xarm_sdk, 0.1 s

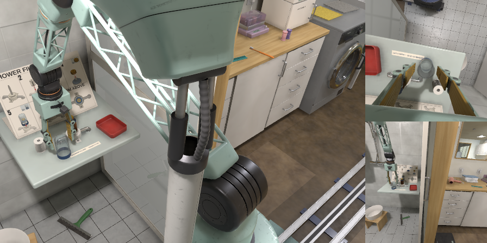R 836 106 94, 0 0 -100, -4 100 0, 78. Base. Camera -251 454 1116, 55 -53 -64, -65 -75 7
arm.set_servo_cartesian([835.7, 106.2, 93.8, -179.9, 0.2, -177.6])
arm.set_gripper_position(377)
base.move(0.0, 0.0, 0.0)

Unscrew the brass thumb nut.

arm.set_servo_cartesian([835.7, 106.2, 121.8, -179.9, 0.2, -198.1])
